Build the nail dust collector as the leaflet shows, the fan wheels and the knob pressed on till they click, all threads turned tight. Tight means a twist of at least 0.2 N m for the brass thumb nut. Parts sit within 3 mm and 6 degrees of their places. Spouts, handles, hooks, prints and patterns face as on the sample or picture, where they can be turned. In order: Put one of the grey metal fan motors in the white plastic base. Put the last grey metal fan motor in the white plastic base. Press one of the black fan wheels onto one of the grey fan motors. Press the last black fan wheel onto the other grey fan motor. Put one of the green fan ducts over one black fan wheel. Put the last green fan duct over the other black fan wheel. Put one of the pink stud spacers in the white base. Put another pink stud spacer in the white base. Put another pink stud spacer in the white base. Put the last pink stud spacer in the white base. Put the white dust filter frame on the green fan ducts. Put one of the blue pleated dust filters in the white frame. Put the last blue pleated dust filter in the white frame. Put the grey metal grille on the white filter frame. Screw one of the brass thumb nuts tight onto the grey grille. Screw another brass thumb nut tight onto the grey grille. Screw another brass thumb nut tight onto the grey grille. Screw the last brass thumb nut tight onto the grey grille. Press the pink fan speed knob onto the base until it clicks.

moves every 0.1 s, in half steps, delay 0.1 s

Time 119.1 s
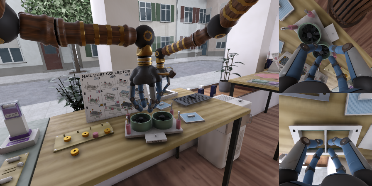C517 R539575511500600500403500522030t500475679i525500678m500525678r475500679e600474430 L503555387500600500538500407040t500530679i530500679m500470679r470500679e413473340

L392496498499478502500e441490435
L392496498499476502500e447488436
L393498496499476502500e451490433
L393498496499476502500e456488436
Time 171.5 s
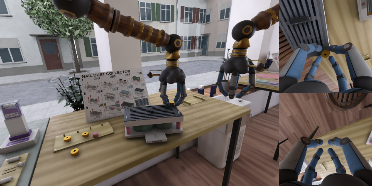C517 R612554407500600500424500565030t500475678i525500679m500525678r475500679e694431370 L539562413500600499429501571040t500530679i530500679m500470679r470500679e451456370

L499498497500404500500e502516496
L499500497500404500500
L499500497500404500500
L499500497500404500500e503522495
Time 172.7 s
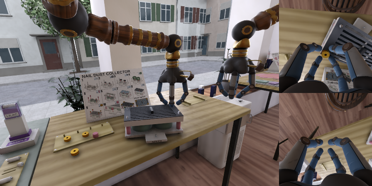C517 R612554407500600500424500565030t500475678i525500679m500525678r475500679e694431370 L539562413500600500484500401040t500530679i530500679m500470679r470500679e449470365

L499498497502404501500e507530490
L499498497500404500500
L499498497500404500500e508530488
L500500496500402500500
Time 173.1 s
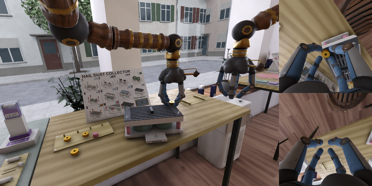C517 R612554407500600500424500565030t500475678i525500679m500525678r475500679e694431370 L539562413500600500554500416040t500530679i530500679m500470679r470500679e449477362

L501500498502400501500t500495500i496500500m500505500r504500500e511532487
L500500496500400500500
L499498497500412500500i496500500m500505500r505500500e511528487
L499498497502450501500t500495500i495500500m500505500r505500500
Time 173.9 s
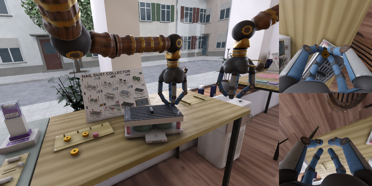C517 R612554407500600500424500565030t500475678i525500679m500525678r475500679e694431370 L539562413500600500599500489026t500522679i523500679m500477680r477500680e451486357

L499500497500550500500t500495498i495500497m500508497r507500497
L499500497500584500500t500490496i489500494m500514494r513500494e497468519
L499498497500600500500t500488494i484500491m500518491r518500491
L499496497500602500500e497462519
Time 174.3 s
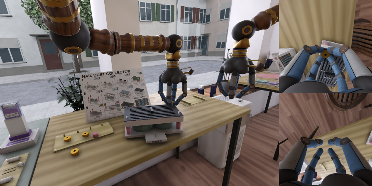C517 R612554407500600500424500565030t500475678i525500679m500525678r475500679e694431370 L539562413500600500585501447022t500521679i521500678m500479679r479500679e450483359

L499496497500598500500
L499498497498596499500e501466516
L499496497498596499500
L499496497500596500500e504468515
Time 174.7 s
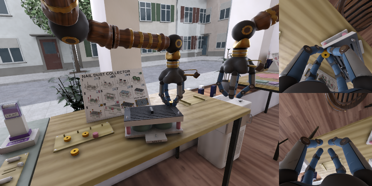C517 R612554407500600500424500565030t500475678i525500679m500525678r475500679e694431370 L539563413500600500526500403022t500521678i521500678m500479678r479500679e449475363

L499496497500596500500
L499496497500596500500e505468513
L499496497500596500500
L499496497500596500500i486501492r516499491e507472512
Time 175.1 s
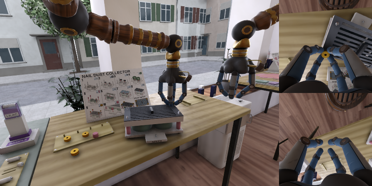C517 R612554407500600500424500565030t500475678i525500679m500525678r475500679e694431370 L539563413500600500455500411022t500521678i521500678m500479678r479500679e449468365

L499496497498596499500
L501496498498596499500e508476511
L499496497500596500500
L499496497500596500500e509478509
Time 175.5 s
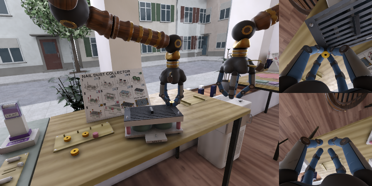C517 R612554407500600500424500565030t500475678i525500679m500525678r475500679e694431370 L539563413500600500407500464022t500521678i521500678m500479678r479500678e449463367

L499498497500596500500
L501498498500596500500e509478509
L499496497500596500500
L499496497500596500500e508484506
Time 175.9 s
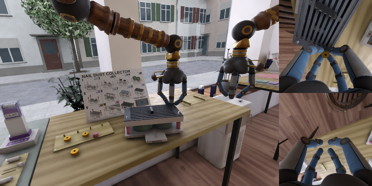C517 R612554407500600500424500565030t500475678i525500679m500525678r475500679e694431370 L539563413500600500406500535022t500521678i521500678m500479678r479500678e450458369

L499496497500596500500e508482506
L499496497501596498500
L499496497500596500500e508484506
L501496498500596500500
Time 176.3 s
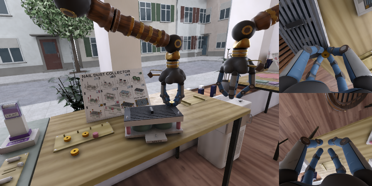C517 R612554407500600500424500565030t500475678i525500679m500525678r475500679e694431370 L539563413500600500454500589022t500521678i521500678m500479678r479500678e451455370

L501496498500596500500t500492496i490501495m500512494r511499494e510482507
L499496497501596498500t500498499i497500499m500504499r503500499
L499496497500590500500t500501500i501500500m500499500r499500500e509488504
L499498497500530500500t500501500m500499500r499500500
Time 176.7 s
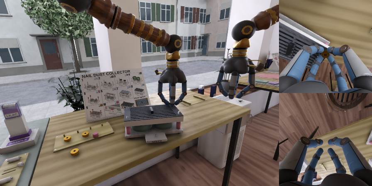C517 R612554407500600500424500565030t500475678i525500679m500525678r475500679e694431370 L539563413500600500524500597023t500522679i522500679m500479679r478500679e452451371

L501498498500454500500t500502499i502500499m500498499r498500499e503506499
L499498497500412500500t500503499i502500499m500498499
L499498497502404501500t500506500i506500500m499494500r493500500e499514497
L499500497502404501500i507500500m499493499
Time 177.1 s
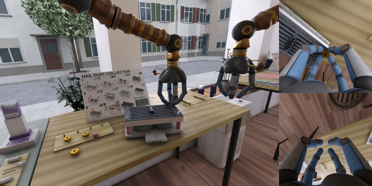C517 R612554407500600500424500565030t500475678i525500679m500525678r475500679e694431370 L539562413500600499491501600029t500524678i525500678m501475679r476500678e452452371

L500500496500404500500t500504501i505500501m499495500e500518496
L500498496500404500500
L499498497500404500500e500518496
L499500497500404500500i499500500
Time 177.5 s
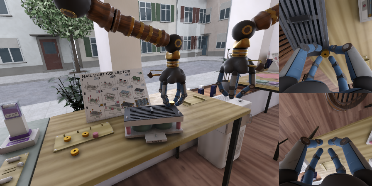C517 R612554407500600500424500565030t500475678i525500679m500525678r475500679e694431370 L539562413500600500433500574039t500529679i530500679m500470678r471500679e451455370

L499498497500404500500i499500500e500518496
L499498497500404500500
L499500497500404500500e500518496
L499500497500404500500
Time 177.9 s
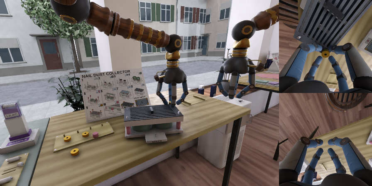C517 R612554407500600500424500565030t500475678i525500679m500525678r475500679e694431370 L539563413500600499400500501040t500529679i530500679m500470678r471500679e450459369

L499498497500404500500
L500498496500404500500e501520494
L499498497502404501500
L499498497502406501500
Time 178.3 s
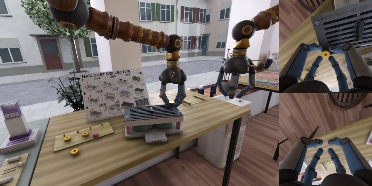C517 R612554407500600500424500565030t500475678i525500679m500525678r475500679e694431370 L539562413500600500425500434040t500529679i530500679m500470678r471500679e449464367

L500500496500406500500e503528490
L499498497500404500500
L499498497500404500500e504526491
L499500497500404500500
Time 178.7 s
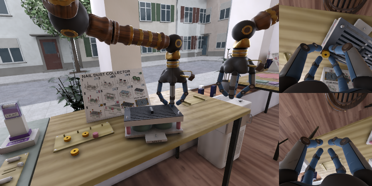C517 R612554407500600500424500565030t500475678i525500679m500525678r475500679e694431370 L539562413500600500478500402040t500529679i530500679m500470678r471500679e449470365

L499498497500404500500e503528490
L499498497502404501500
L499498497502404501500e506530487
L500500496500402500500t500499500i499500500
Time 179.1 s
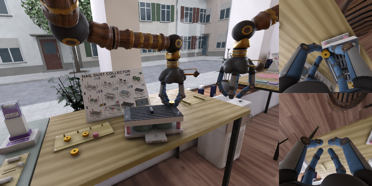C517 R612554407500600500424500565030t500475678i525500679m500525678r475500679e694431370 L539562413500600500557500418040t500529679i530500679m500470678r471500679e449476362

L499498497500400500500t500495500i495500500m500504500r504500500e509534487
L500500496502400501500
L499498497502418501500t500495500i494500500m500504500r504500500e510526489
L499498497500458500500t500495500i494500500m500505500r505500500
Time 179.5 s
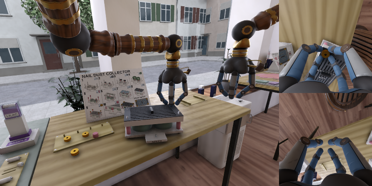C517 R612554407500600500424500565030t500475678i525500679m500525678r475500679e694431370 L539563413500600500598500478032t500525679i526500679m500473679r473500679e450484359

L499498497t500495500i494500500r505500500
Lt500500499i494500499m500505500r505500500
Lt500501499i499500499m500505500r501500500
L499500497502520501500t500495497i493500496m500505497r505500497
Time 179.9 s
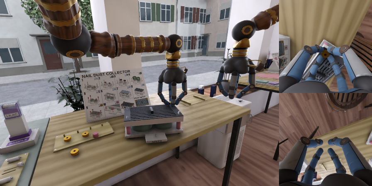C517 R612554407500600500424500565030t500475678i525500679m500525678r475500679e694431370 L539562413500600500599500489027t500523679i522500680m500477679r477500679e451486358

L499500497503560499500t500490496i487500493m500509494r511500494e498478513
L500498496501590498500t500488496i485500493m501511494r513500493
L499498497500600500500t500489496i484502492m501512494r514500493e499462520
L499498497500600500500t500489495i483504491m502514493r516499492
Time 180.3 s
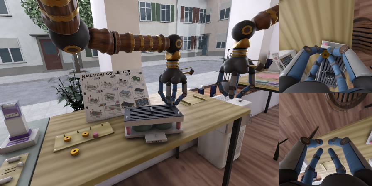C517 R612554407500600500424500565030t500475678i525500679m500525678r475500679e694431370 L539563413500600501583500444022t500520679i520498679m499478678r478501678e449482359

L497498496500598500500i484505491m502515492r516499491e502462519
L496498498500596500500
L498498499500596500500t500489494
L498498499500596500500e507468517
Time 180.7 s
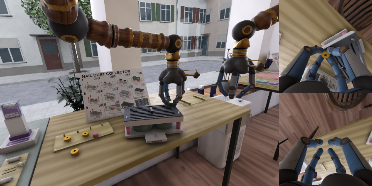C517 R612554407500600500424500565030t500475678i525500679m500525678r475500679e694431370 L539563413501600500523500403022t500520679i520498679m499478678r478500678e449474363

L498498499500596500500
L498498499502596501500
L498498499502596501500i484505491e507474512
L500498500500596500500
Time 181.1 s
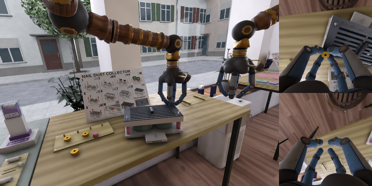C517 R612554407500600500424500565030t500475678i525500679m500525678r475500679e694431370 L539563413500600500452500412022t500520679i520498679m499478678r478500678e449468365

L500498500500596500500e510474512
L500498500503596499500
L501498498503596499500i484506492m501513493r516498492e508476511
L500498500500596500500
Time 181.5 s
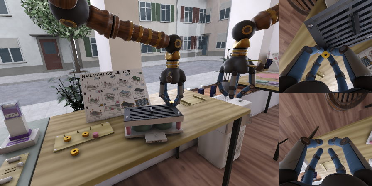C517 R612554407500600500424500565030t500475678i525500679m500525678r475500679e694431370 L539563413500600500406500467022t500520679i520499679m500479678r478500678e450462367

L501498498500596500500
L501498498501596498500e507480508
L501498498501598498500
L501498498501598498500i484507491r516498491
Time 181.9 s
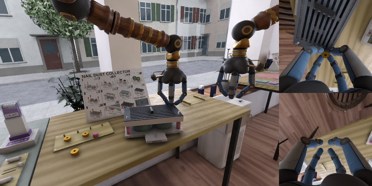C517 R612554407500600500424500565030t500475678i525500679m500525678r475500679e694431370 L539563413500600499408500538022t500520679i520499679m500479678r478500679e451458369

L501498498501596498500e508484506
L501498498501596498500
L502498496501596498500e510482507
L502498496501596498500
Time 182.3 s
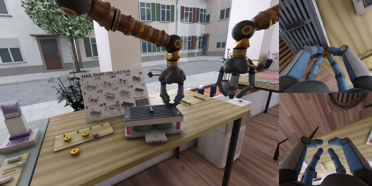C517 R612554407500600500424500565030t500475678i525500679m500525678r475500679e694431370 L539563413500600499457500590022t500520679i520500679m500478678r478500678e452454370

L502498496501596498500t500493497i490503495m501508496r510499495
L502498496500596500500t500499499i498501499m500501499r502500499e509490504
L502498496500584500500t500501500i501500500m500499500r499500500
L502498496501516498500i501501500m500499500r498500500
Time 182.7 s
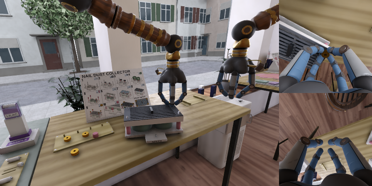C517 R612554407500600500424500565030t500475678i525500679m500525678r475500679e694431370 L539563413499600500527500596024t500521679i521499679m500478678r478500679e453451372

L499498497501442498500t500502500i501501500m500498500r498499500e499512497
L497500496500408500500t500502500i502501500m500498500r497500500e501510498
L499500497500402500500t500508499i507499499m500493500r493500500
L500500496500404500500i508499499m500493500r494500500e498520495
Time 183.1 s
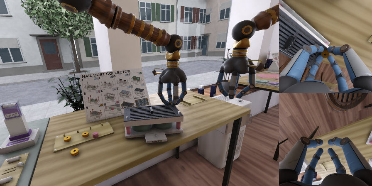C517 R612554407500600500424500565030t500475678i525500679m500525678r475500679e694431370 L539563413499600500496500600029t500523679i523501679m500475678r476500679e453451371

L499500497500404500500m500495500r496500500
L499498497500404500500t500501500i502500500m500499500e500518496
L499498497500404500500
L499498497502404501500e500518496
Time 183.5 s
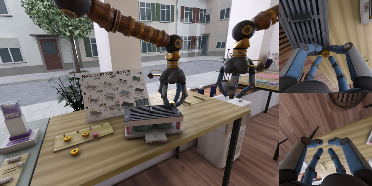C517 R612554407500600500424500565030t500475678i525500679m500525678r475500679e694431370 L539563413500600499424500565041t500530678i531500678m500470678r471500679e451455370

L499498497502404501500e499512497
L499498497500404500500
L499500497500404500500e501522494
L499500497500404500500
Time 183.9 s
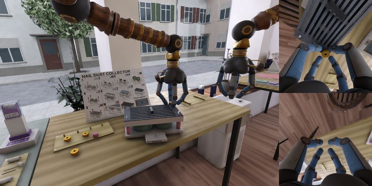C517 R612554407500600500424500565030t500475678i525500679m500525678r475500679e694431370 L539563413500600500400500498040t500530678i530500678m500470678r471500679e450459369

L499498497500406500500e501522494
L497500496500406500500
L499498497500404500500e501522494
L500498496500404500500t500496499i494500498m500506498r506500498
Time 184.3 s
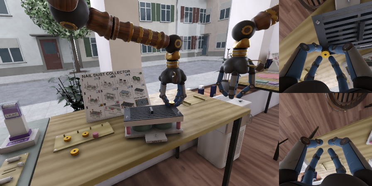C517 R612554407500600500424500565030t500475678i525500679m500525678r475500679e694431370 L539563413500600500421500439040t500530678i530500678m500470678r470500679e449464367

L499498497502404501500t500493497i489500495m500511495r512501495e502524492
L499498497502404501500t500501501i501500501m500499501r499501501
L499498497500404500500r495500502e503528490
L499500497501404498500r492500503
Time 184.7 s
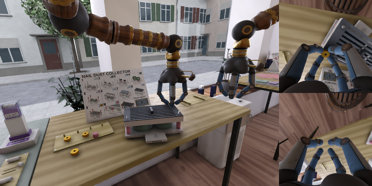C517 R612554407500600500424500565030t500475678i525500679m500525678r475500679e694431370 L539563413500600500491500400032t500527678i525500677m500475677r475500677e449470365

L499500497500404500500r497500501e505528489
L500498496500404500500
L502498496502404501500e508530488
L499500497502402501500t500498500i498500500m500502500r502500500
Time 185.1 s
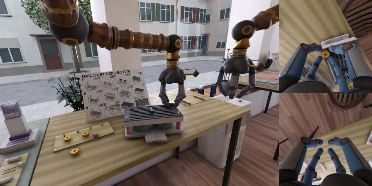C517 R612554407500600500424500565030t500475678i525500679m500525678r475500679e694431370 L539563413500600500560499420039t500529679i530500679m500470679r470500679e449476362

L499500497502400501500t500495500i495500500m500505500r505500500e509532487
L500500496500400500500t500494500r505500500
L501498498500426500500t500494500i495500500m500505500r505500500e509524491
L499498497502468501500t500494500i494500500m500505500r505500500
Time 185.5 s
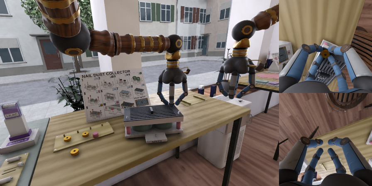C517 R612554407500600500424500565030t500475678i525500679m500525678r475500679e694431370 L539563413500600500597500474032t500525679i526500679m500474679r474500679e450484358

L499498497502494501500t500494500m500505500r505500500
Lt500500499i494500500m500501500r500501500
L499500497t500496497i495500497m499505497r505500497
L499500497500526500500t500491495i490500494m499511494r511500494
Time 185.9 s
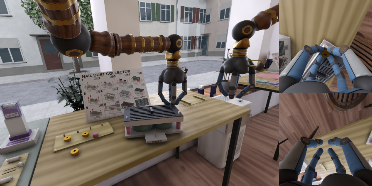C517 R612554407500600500424500565030t500475678i525500679m500525678r475500679e694431370 L539562413500600500599500489026t500522680i522500680m500477680r476500680e450485358

L499500497500568500500t500488494i486500492m500515492r515500492e498474513
L499498497500594500500t500490495i488500493m501513493r514500493
L499498497500600500500t500489495i486503493m502514493r515499493e498464517
L500498496498600499500t500488494i484508491m503515492r517497491
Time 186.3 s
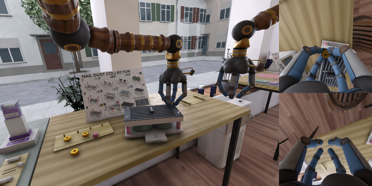C517 R612554407500600500424500565030t500475678i525500679m500525678r475500679e694431370 L539563413500600500586501449022t500521679i521495679m498479678r478501678e450481360

L497498496500600500500t500489494i490507494m504513493r515497492e500464518
L497500496500596500500t500488494i489504494m503515492r518496491
L496500498500572500500m501515492r518497490
L498498499500546500500r518498491e506482510
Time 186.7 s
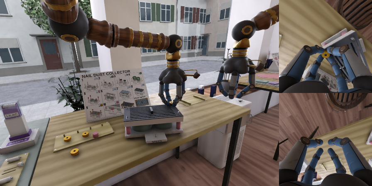C517 R612554407500600500424500565030t500475678i525500679m500525678r475500679e694431370 L539563413500600500522500402022t500520679i519500677m501479678r477500679e449474363

L498498499500536500500
L498498499500532500500
L498500499500532500500
L498500499502532501500
